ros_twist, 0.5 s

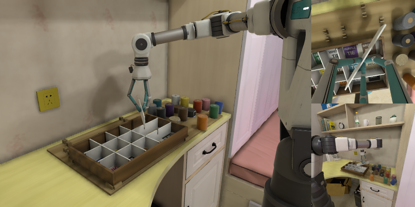R 519 -383 124, 0 0 -100, -90 -43 0, 0, tips 0 -9 198, 5 3 198, -3 3 198. Base. Camera 199 515 494, 26 -91 -34, -96 -28 0

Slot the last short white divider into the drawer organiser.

twist: {linear: {x: -0.058, y: 0.040, z: -0.004}, angular: {x: -0.01, y: -0.01, z: 0.72}}
gripper: {position: 0.008}
thumb: {thumb_x: 0.000, thumb_y: 0.000, thumb_z: 0.000}
index: {index_x: 0.000, index_y: 0.000, index_z: 0.000}
middle: {middle_x: 0.000, middle_y: 0.000, middle_z: 0.000}
cmd_vel: {linear: {x: 0.000, y: 0.000}, angular: {z: 0.000}}
